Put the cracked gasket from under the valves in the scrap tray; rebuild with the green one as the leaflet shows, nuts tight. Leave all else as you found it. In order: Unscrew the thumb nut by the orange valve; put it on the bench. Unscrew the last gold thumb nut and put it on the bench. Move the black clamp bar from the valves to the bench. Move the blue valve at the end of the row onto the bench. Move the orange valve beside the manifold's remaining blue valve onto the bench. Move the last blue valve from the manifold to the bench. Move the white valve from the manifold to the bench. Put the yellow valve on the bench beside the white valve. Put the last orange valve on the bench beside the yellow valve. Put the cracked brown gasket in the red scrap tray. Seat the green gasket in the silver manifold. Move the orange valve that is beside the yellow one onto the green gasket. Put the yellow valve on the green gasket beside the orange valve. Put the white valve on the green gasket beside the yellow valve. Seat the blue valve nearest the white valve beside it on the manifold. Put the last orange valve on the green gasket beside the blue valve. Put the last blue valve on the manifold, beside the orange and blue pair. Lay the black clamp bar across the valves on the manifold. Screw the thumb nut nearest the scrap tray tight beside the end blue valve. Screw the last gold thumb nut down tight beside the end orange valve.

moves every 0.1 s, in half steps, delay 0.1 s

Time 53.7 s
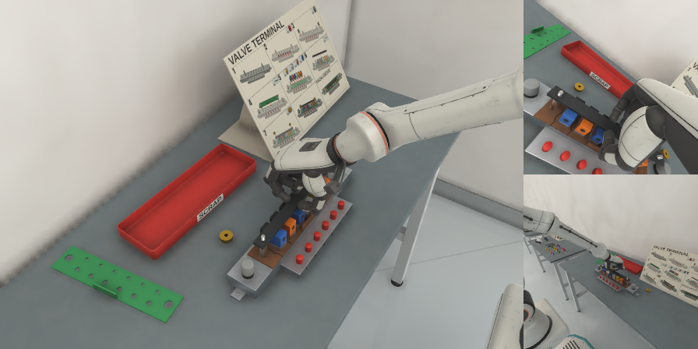C543 R518697434498600502418497557008t524544655i525586657m509562606r486557594l470556584e618576367

Rt502513495i502489494m500499495l500500496
Rt502514495i502488494m500500495r500500496l501500496
R501496499t502515495i503487494m500500495r500500496l501501496
R501490499m500500495r500500496
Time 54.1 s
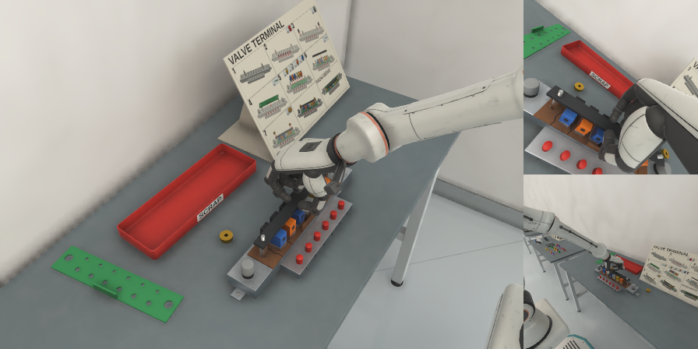C543 R518698434498600502418497557007t524545653i525585656m509561601r486557590l470556581e618576367

R500484500i502486494m500500496r500501496l501501497
R500480500m500500496r500501496l500501497
R501484499i502486493m500500496r500501496l500501497
R503490500m500500496r500501496l500501497
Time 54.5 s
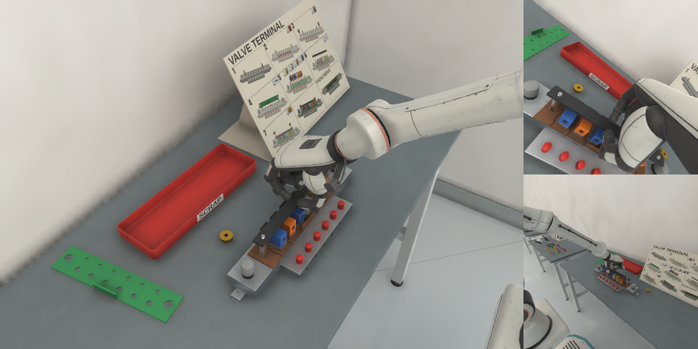C543 R518695434498600502418497557006t524546655i525585657m509562595r486557585l470557577e619576366

hold
Rm500502498r499501497l500501498
hold
R500492500m500502498r499502498
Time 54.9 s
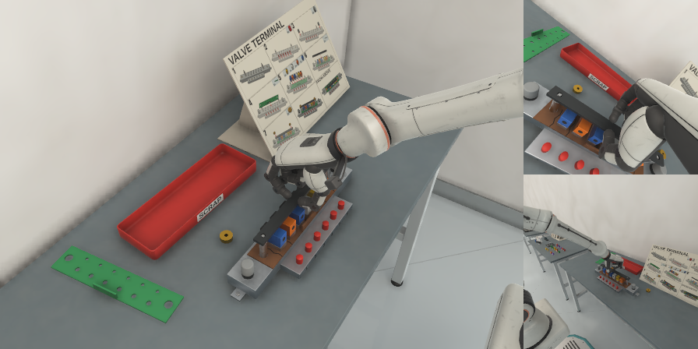C543 R518694434498600502418497557007t525546655i526585657m509562591r486558581l470559574e619576366

R500484500
R503476500
R503474500
R503480500
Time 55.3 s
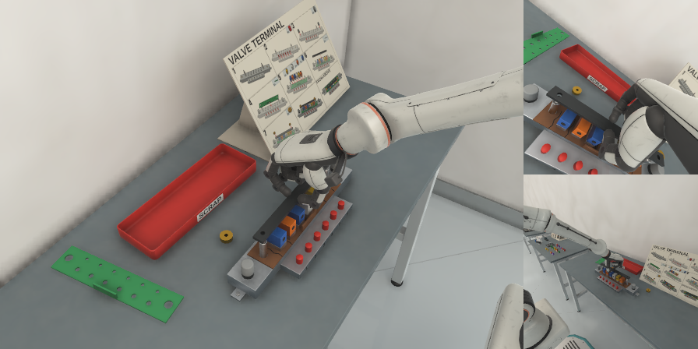C543 R518692434498600502418497557008t525546655i526585657m509564589r486560580l469559573e620575365

R501490499
hold
hold
hold
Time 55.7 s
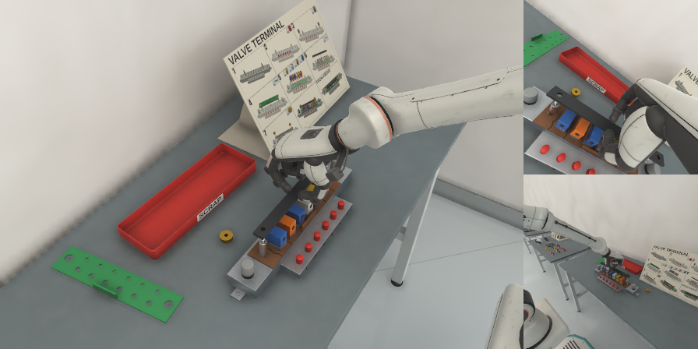C543 R518689434498600502418497557008t525546655i526585657m509564589r486560580l469559573e621575364

hold
R515496513
R531494528
R556494546
R575496564
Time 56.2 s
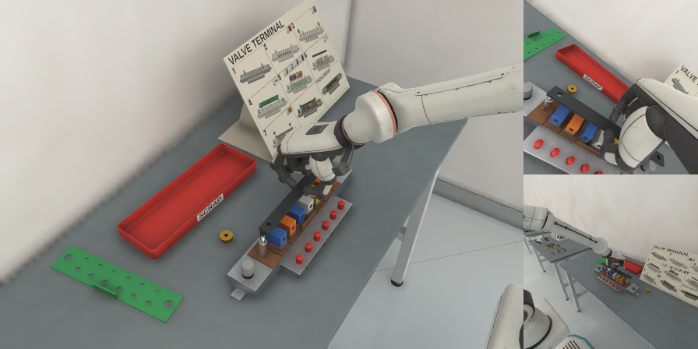C543 R522689438498600502418497557008t525546655i526585657m509564589r486560580l469559573e622575364

R585498571
R586500573
R586500573
R585500574
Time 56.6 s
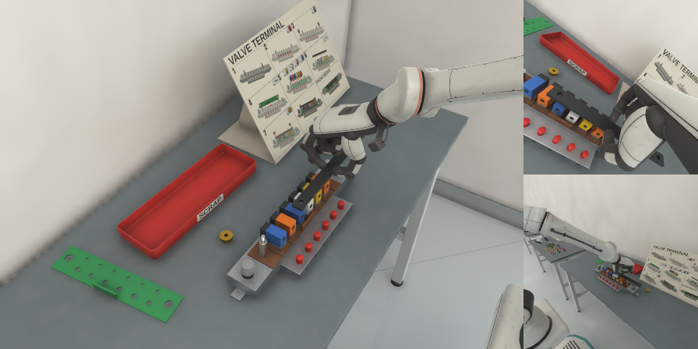C543 R540689454497600501418496557008t525546655i526585657m509564589r486560580l469559573e626575366

R586500573
R586498573
R586498573
R583502573
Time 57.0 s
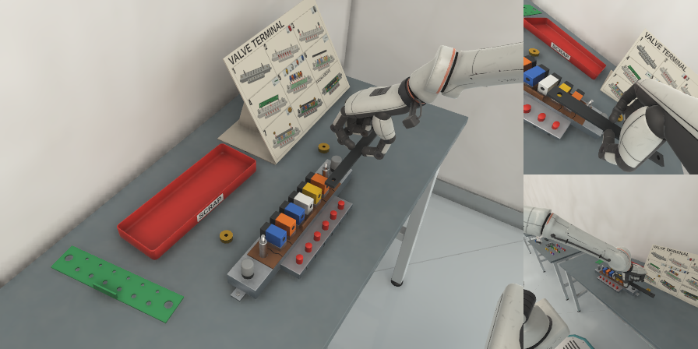C543 R558689470496600501418496557008t525546655i526585657m509564589r486560580l469559573e627575371

R581516570
R573536561
R547566539
R522588518
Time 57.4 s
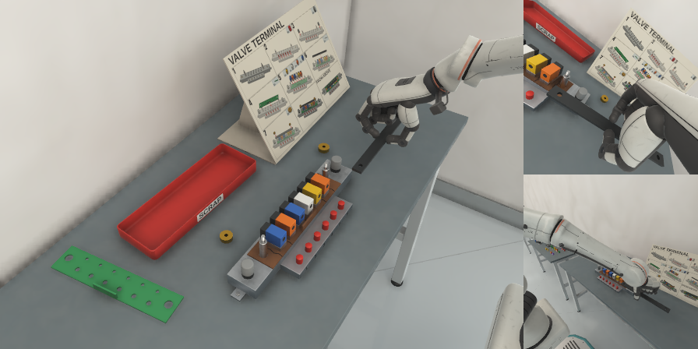C543 R575694484496600501418497557008t525546655i526585657m509564589r486560580l469559573e628578381

R507594505
R501584499
R500560497
R499538496
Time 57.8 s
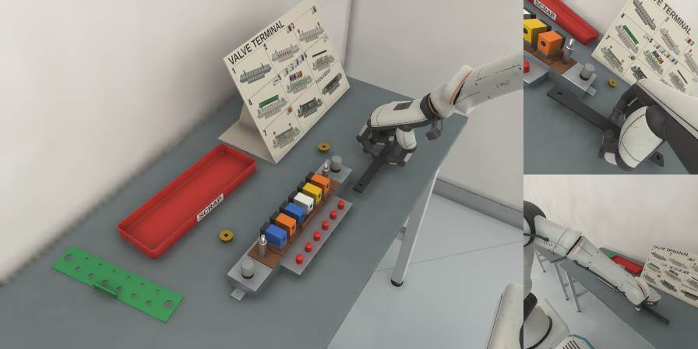C543 R576714486497600501418497557008t525546655i526585657m509564589r486560580l469559573e627583393

R499514496
R499502496501500499500
hold
hold
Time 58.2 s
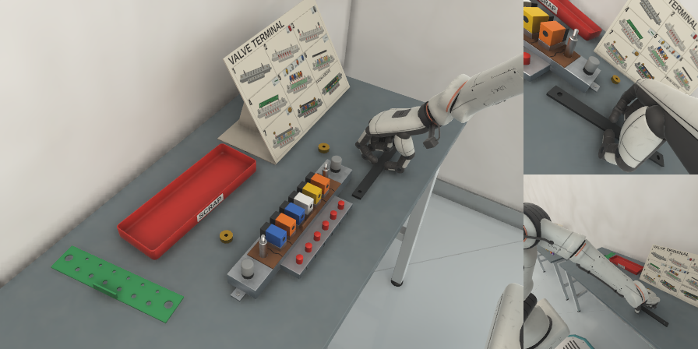C543 R576717486498600501418497557008t525546654i526585656m509564589r486560580l469559573e626585395

R500500497t501511495i502490495r500501499
Rt500504499i500496499
Rt500499500i500501500r500499500
Rt500498500r500499500
Rt500498500i500502500
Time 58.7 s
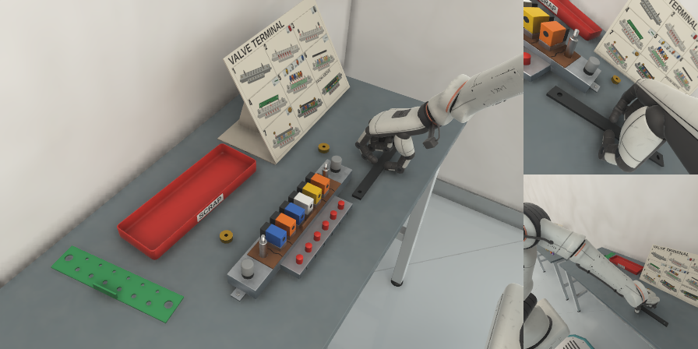C543 R576717486498600502418497557009t524545655i525586657m509564589r486559580l469559573e626584395

Rt500498500i499503500
Rt500494500i499507500m500499503r500500502l500499502
Rt500491500i499511500m500499508r500497504l500498505
Rt500491500i499511500m500497511r500498508l500498504
Rt500493501i499508500m500498510r500499505l501498508
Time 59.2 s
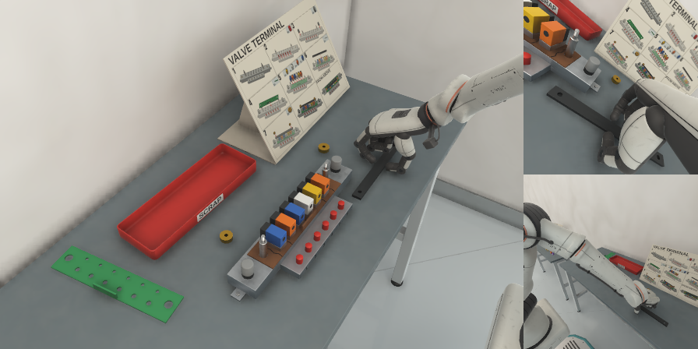C543 R576717486498600502418497557017t524539654i525592656m509563592r486558582l469558575e626585395

R501496499t499496501m500500508r500500504
R501480499t500503500i499500500m500501505r500500507l501499506
R500462500t500510498i501492498m500501500r500500504l501500501
R500452500t501516496i502487496m500500495r500502498l501501497
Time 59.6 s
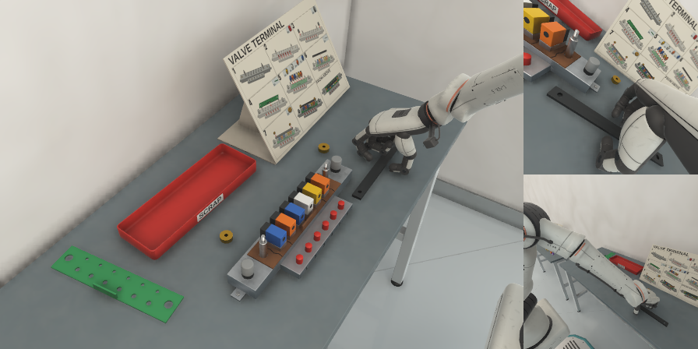C543 R576716485498600501418497557026t524533655i524600656m509562604r486557589l469556583e626584394

R500456497t500501501i500500501m500500501r500500502l500500501
R500472497t500497501i500501501r500500502
Rt499493503i499505503m500500503
Rt500497501m500500502r500500501
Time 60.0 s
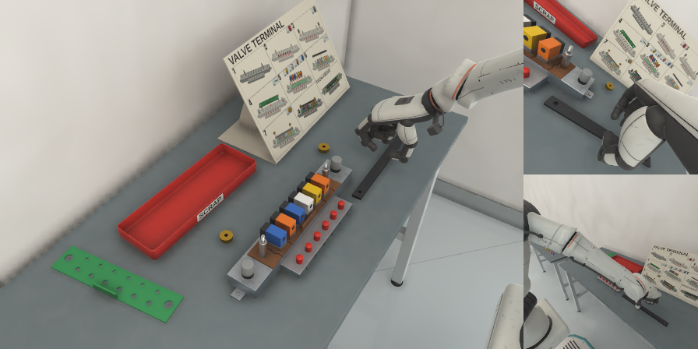C543 R576707486498600502418497557016t524541654i524595656m509562604r486557592l469556584e627582390

R501498499
Rt500499500
Rt500496505i498506507
Rt500484516i497522518
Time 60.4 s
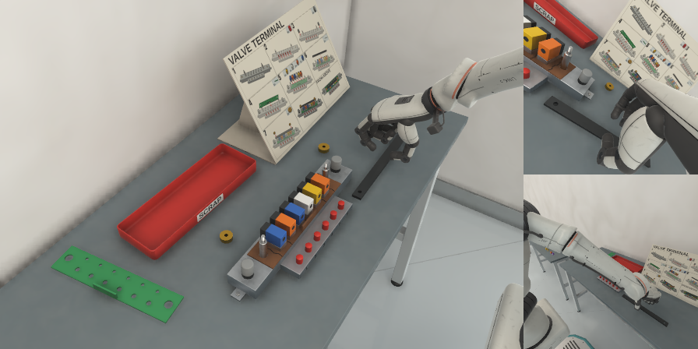C543 R576707486498600502418497557020t524538655i524596657m509562606r486557593l469556584e627582390

Rt500466522i497540520
Rt499457515i500539511
Rt499464504i501528501
Rt498480498
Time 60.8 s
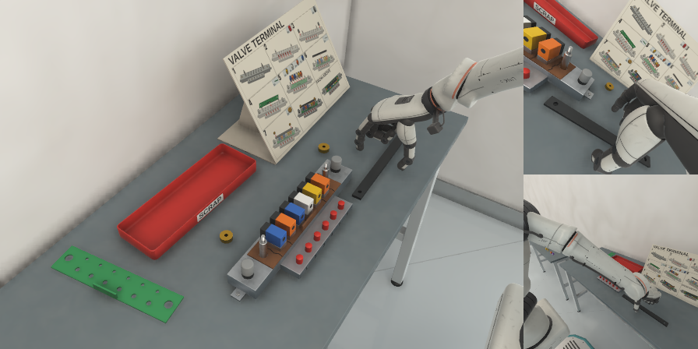C543 R576707486498600502418497557073t524505678i520636678m509562606r486557593l469556584e627582390

hold
hold
R499480499t499504501i500497501
R497456497t500509501i500492501
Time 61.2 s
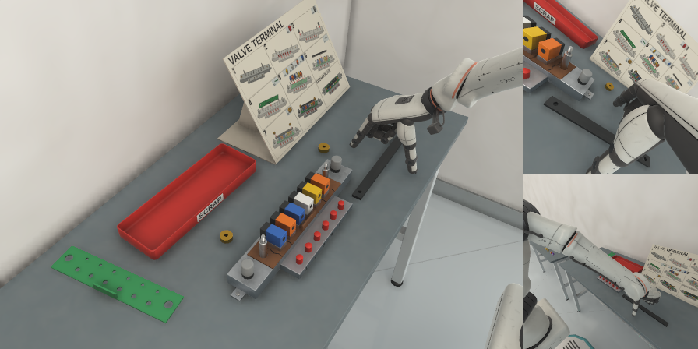C543 R576707486498600502418497557098t522485675i521647677m509562606r486557593l469556584e627582390

R488430487t500514501i500488501
R471422472t500513500i500490500
R451438453t499511500i500494499
R436462439499500499500t500512500i500493499
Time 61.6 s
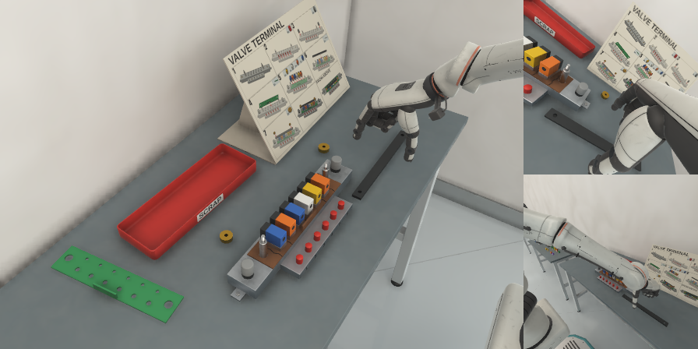C543 R573694483497600502418497557077t522499677i521633679m509562606r486557593l469556584e628578381

R428484433t500513500i500489500
R425494430t500511500i500489500
R425498428t500510500i500488500
R424498429t500509500i500489500
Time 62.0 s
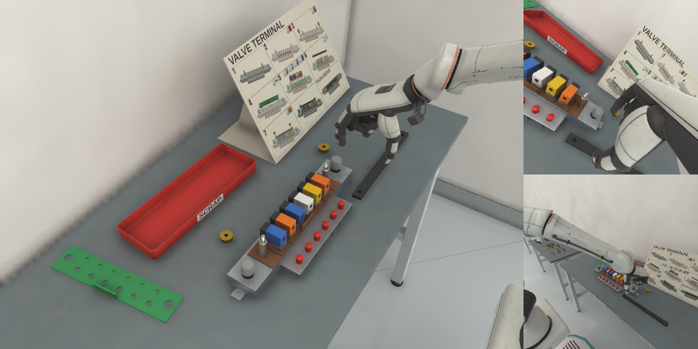C543 R558690469499600502418498557057t521514677i521622678m509562606r486557593l469556584e627576372

R424498429497498500500t500501500i500498500m500500499
R426498429t501510499i501490499m500500496r500501498l501500498
R425498428t500501500i500499500m499500500r500500501l501500500
R427498426t500506499i500493499m499500500r499500500l501500500
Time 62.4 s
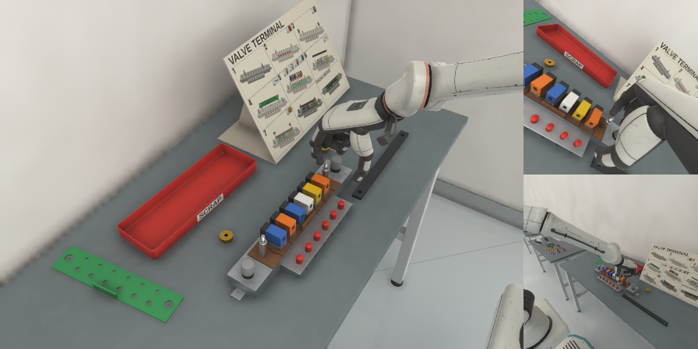C543 R542690454500600501418499557046t522521677i522614678m509562604r486557593l470556584e626575366

R428498425t499498500i499501500m500500502r500500502l500500501
R429498426
R429498424499500501500
R431498422
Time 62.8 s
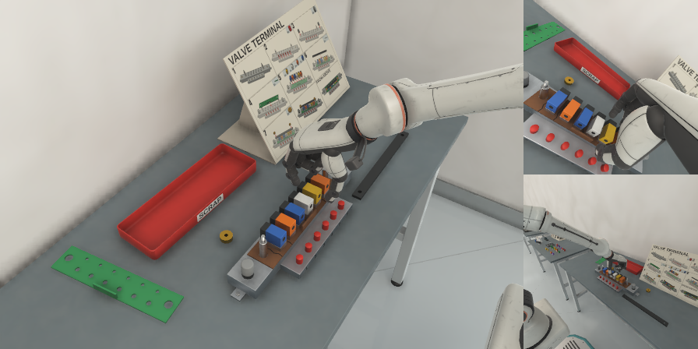C543 R526690438500600501418499557041t521524676i521610678m509562605r486557594l470556584e624575363

R432498424
R435498427499500501500
R449498441
R465498459
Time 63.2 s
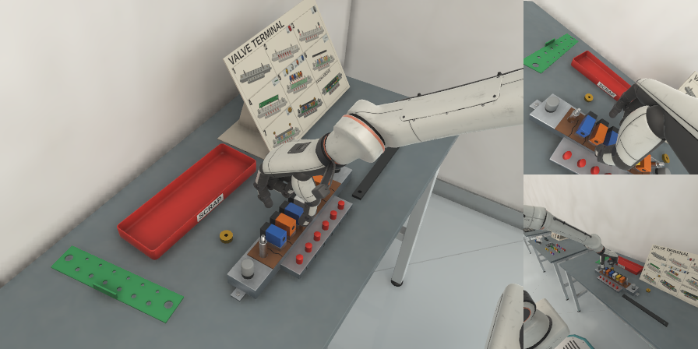C543 R511690422500600501418500557042t521523676i521610678m509562605r486557594l470556584e620575362

R482498478
hold
hold
hold
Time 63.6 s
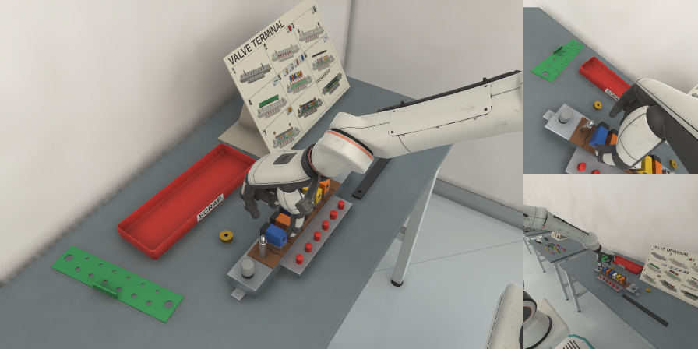C543 R506689416500600501418500557042t521523676i521610678m509562605r486557594l470556584e618575362

R504518502
R504536502497498500500
R504542502
R501530501
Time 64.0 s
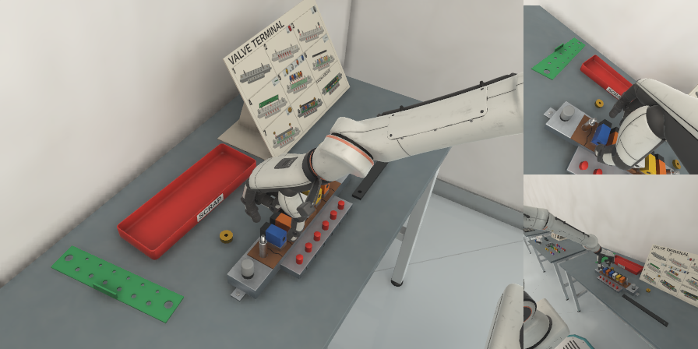C543 R506694416500600499417500556042t521523676i521610678m509562605r486557594l470556584e616576363

R503518500
hold
hold
hold
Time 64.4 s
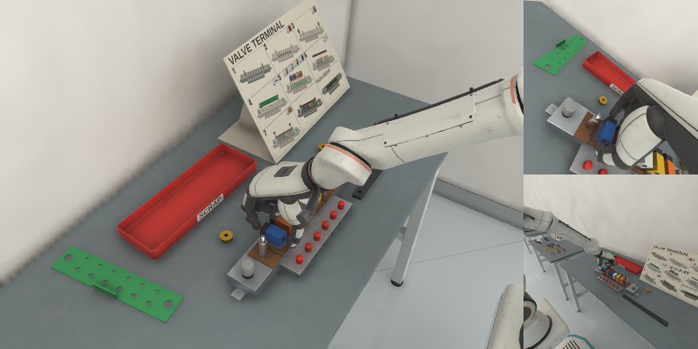C543 R506698416500600499417501556042t521523676i521610678m509562605r486557594l470556584e614577364

Rt500506500i500495500
hold
hold
Rt500504500i500496500
Rt500504500i500496500
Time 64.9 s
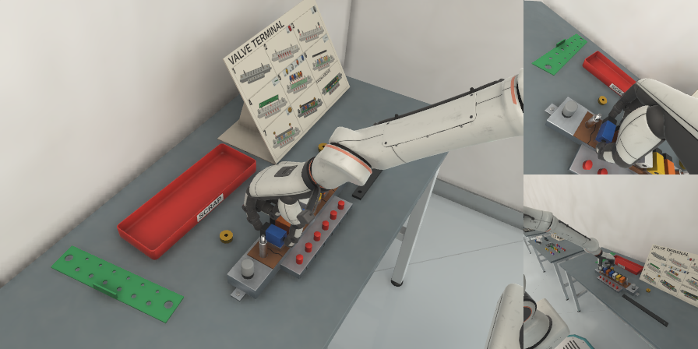C543 R506698416500600499417500556034t521528676i521606678m509562605r486557594l470556584e614577364

Rt500504500i500496500
Rt500504500i500496500
Rt500499500i500496500
Rt501507499i501493499m500500499r500500498l500500499
Rt502516497i502484497m500500496r500500496l501500496
Rt502524495i503478495m500500495
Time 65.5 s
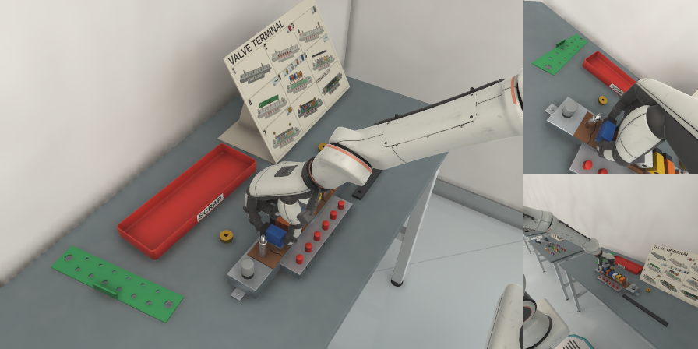C543 R506698416500600499417500556029t521531676i521601678m509562605r486557594l470556584e614577364

Rm500500495r499500496l501501496
R503492500t502524494i503477494m500500495r499500496l501501496
R501478499m500500496r500500496
R501460499i502477494m500500496r500501496l500501497
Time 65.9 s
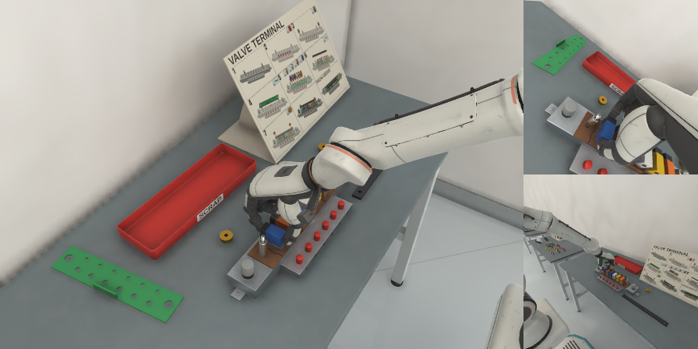C543 R506698416500600499417501556027t521533676i522600678m509562599r486557588l470556579e614577364

R503446500m500500496r500501496l500501497
R513448491
R528462471m500500496r500501496l500501497
R549478450
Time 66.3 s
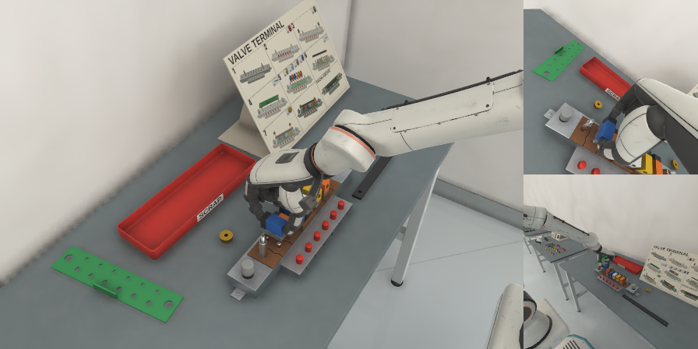C543 R507688416500600499417500556026t522534676i521600678m509562593r486558584l470558575e619575361

R565490435m500501497r500501497l500501498
R574498427m500502498r499502498
R577504421
R568520429
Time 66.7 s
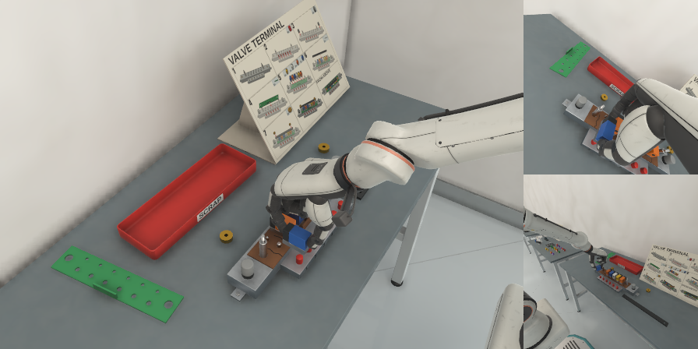C543 R520685403499600500417499556027t522534676i521600678m509563590r486559580l469559573e635573353

R553542446
R532566467
R512582486
R502580496497500497500
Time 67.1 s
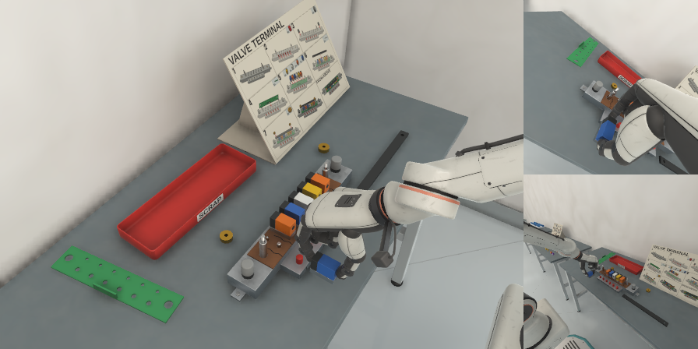C543 R531693391499600500417499556027t522534676i521600678m509564589r486560580l469559573e645574350

R500558497
R501532499
hold
hold
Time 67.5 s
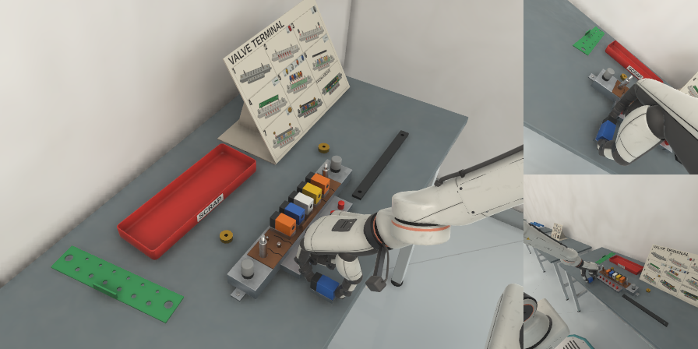C543 R531707390501600499417501556028t521533676i521600678m509564589r486560580l469559573e635573353

hold
Rt501518496i503483496r500501499
Rt500506499i501494499
Rt500499500i500501500r500499500
Rt500499500r500499500
Rt500498500i500501500
Rt500498500i500502500
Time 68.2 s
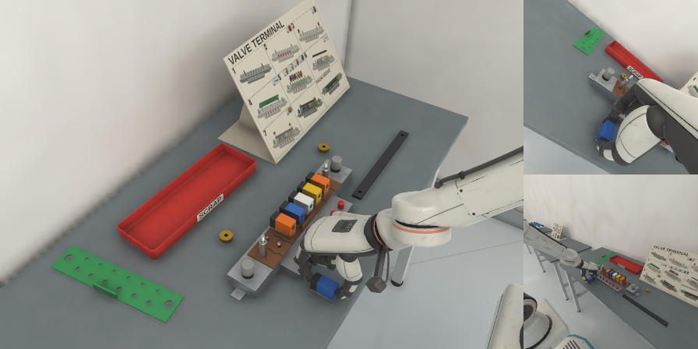C543 R531707390500600499417501556031t521531676i521603678m509564589r486559580l469559573e635573353

R501500501t500494500i500505500m500499502r500500502l500499502
Rt500492500i500509500m500499508r500497504l501497504
Ri500506500m500497510r500498508l501498507
Rm500498510
Rm500500508r500500504l500499503
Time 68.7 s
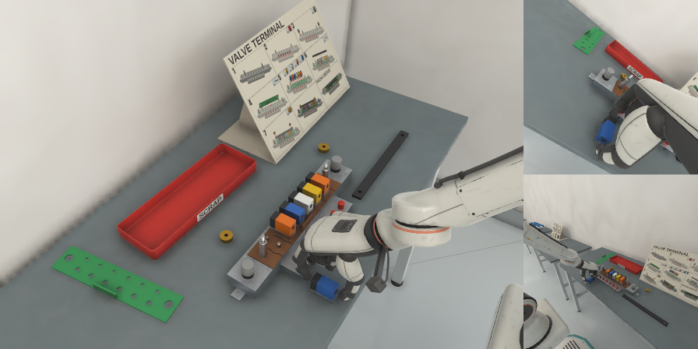C543 R532707390500600499417501556041t521524676i521610678m509562596r486557584l469556577e635573353

Rr500500503l500500502
R501496501m500501503r500500503l500500502
R501480501r500500503l501500502
R501460501r500500503l501500502
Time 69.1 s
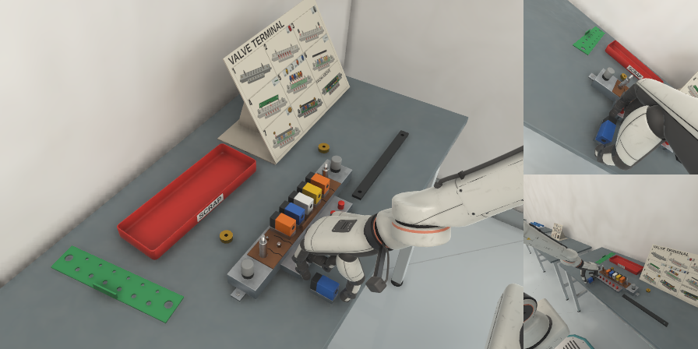C543 R532707390500600499417501556042t521523676i521611678m509562604r486557590l469556581e635573353

R501434501m500500501r500500503l501500502
R498418504l500500502
R486422524
R471442548
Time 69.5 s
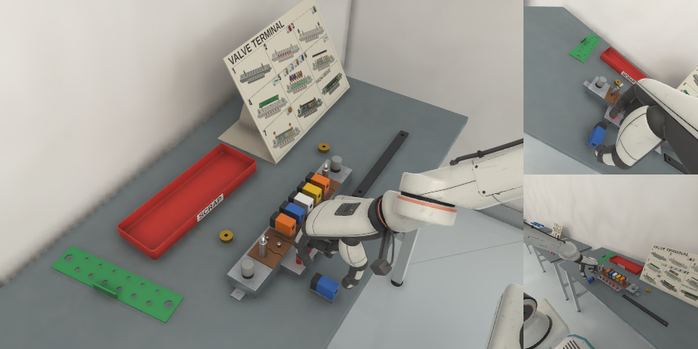C543 R531694391500600499418500557042t521523676i521611678m509562605r486557593l470556584e644574350

R457468572
R450486587
R448496591
R448500591
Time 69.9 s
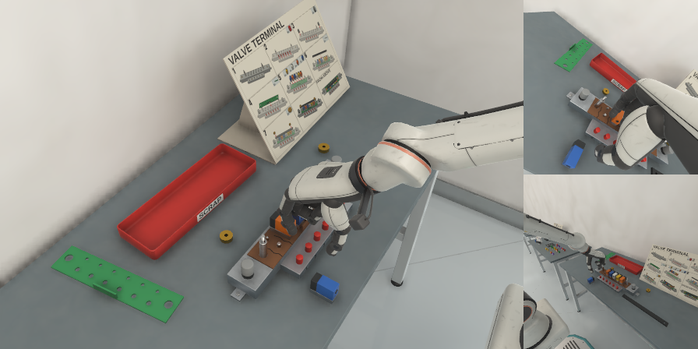C543 R523686405501600498417502556042t521523676i521611678m509562606r486557594l469556584e636573353

R456506582504502502500
R465516568
R481532539
R495546515
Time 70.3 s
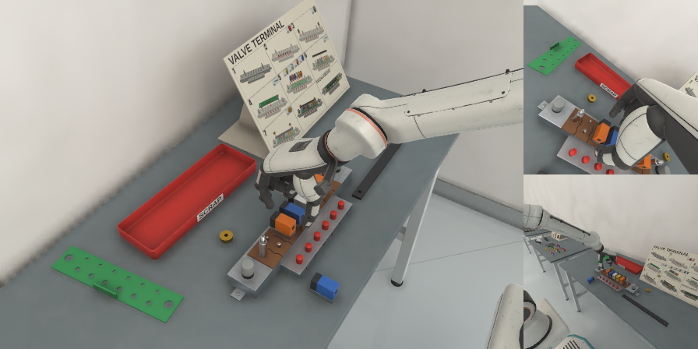C543 R513687422501600498418502557042t521523676i521611678m509562606r486557594l469556584e621575362

R501548501
R501542499
R501524499
R504508499
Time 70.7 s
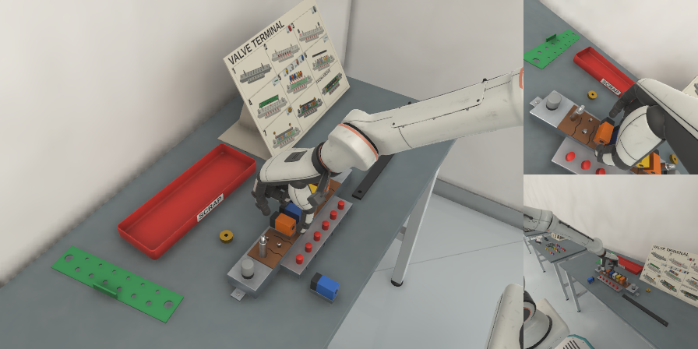C543 R511697424501600499418501557042t521523676i521611678m509562606r486557594l469556584e616576365

hold
hold
Rt500504500i500498500
Rt500506500i500495500
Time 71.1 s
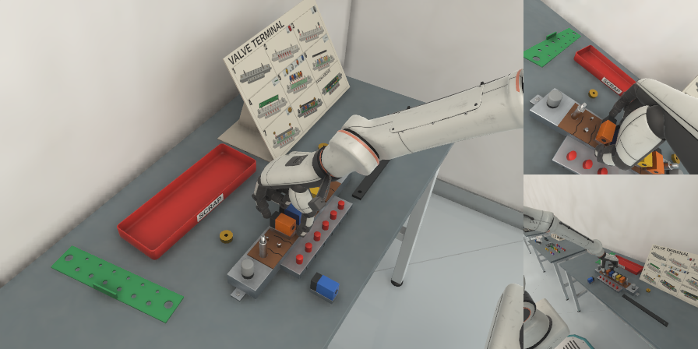C543 R512698424500600500418500557042t521523676i521611678m509562606r486557594l469556584e616576365

hold
Rt500505500i500495500
Rt500504500i500495500
Rt500504500
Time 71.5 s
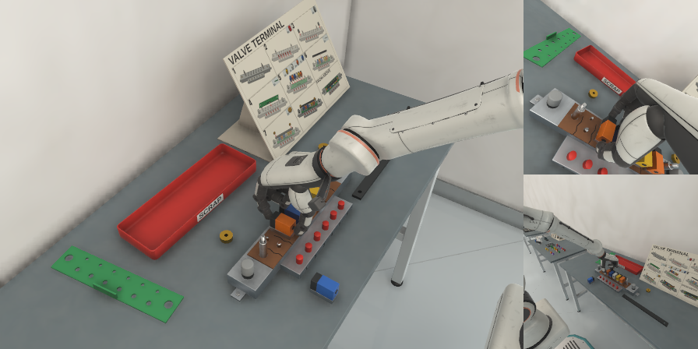C543 R512698424500600500418500557033t522529676i521605678m509562606r486557594l469556584e616576365

Rt500504500i500496500
Rt500504500i500501500
Ri500496500
Rt501511498i502487498m500500496r500501497l501500498
Rt502519495i503478495m500499495r500500496l501501496
Rt502522494i503477494r500500496
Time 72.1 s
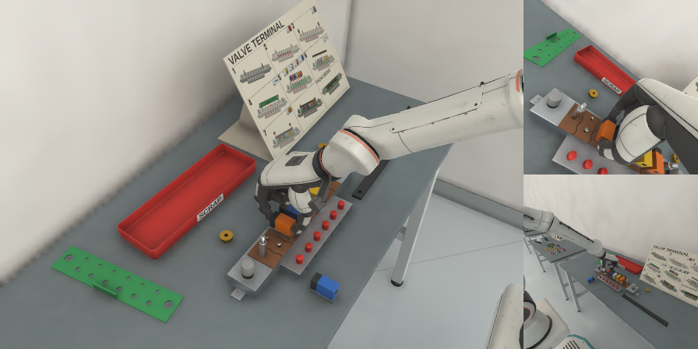C543 R512698424500600500418500557028t521533677i521602678m509562605r486557593l469556584e616576365

R500496500t502523494i503476494m500500495r500500496l501501496
R500484500m500500495r500500496l501501497
R504470499r500501496l501501497
R516462488m500500496r500501496l500501497
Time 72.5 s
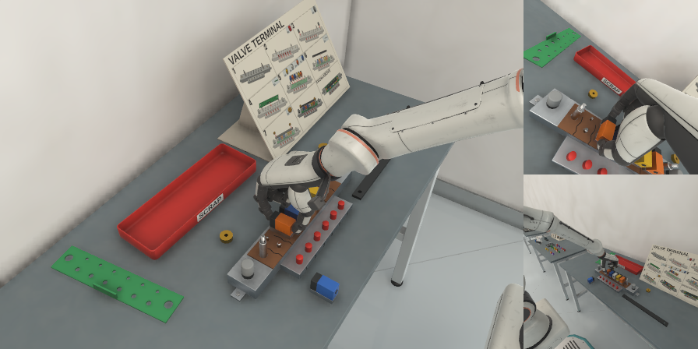C543 R512697424500600500418501557026t521534676i522601678m509561598r486557588l470557579e616576365

R532466473m500500496r500501496l500501497
R554478453
R573490438m500501496r499501496l500501497
R582498430
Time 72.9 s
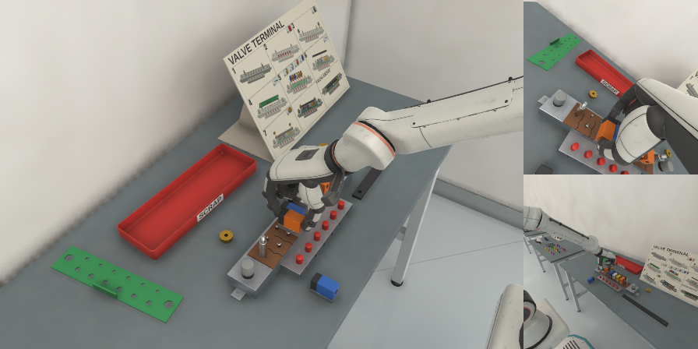C543 R518691418500600500418500557026t521534676i522601678m509561593r486558583l470559575e625574359

R581504431
R570518438m500502498r500502499l500500499
R554532453
R529554473
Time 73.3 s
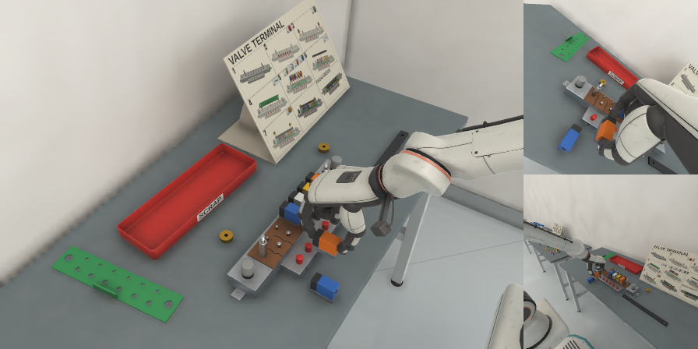C543 R535692404499600501418499557027t521534676i522601678m509563590r486559580l469559573e644574349

R510568491
R501562499
R500544500
R501522499
